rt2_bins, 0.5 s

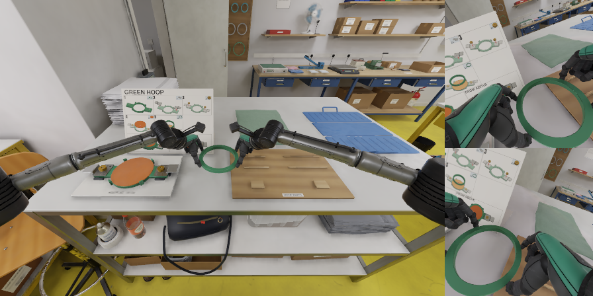R 568 -59 73, 0 34 -94, 100 -2 0, 50, tips 12 2 124, 13 92 125, 6 43 73, -10 40 64, -21 39 58. L 570 86 74, 0 -34 -94, -100 0 0, 50, tips 12 -2 124, 14 -92 125, 7 -43 73, -9 -41 65, -21 -39 59. Base. Head 0 38. Camera 89 0 496, 78 0 -62, 0 -100 0

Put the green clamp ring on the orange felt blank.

0 128 128 128 128 128 128 128 128 128 128 128 128 128 128 128 128 128 128 128 128 128 128 128 128 128 128 128 128 128 128 128 128 128 128 128 128 128 128 128 128 128 128 128 128 120 230 128 128 128
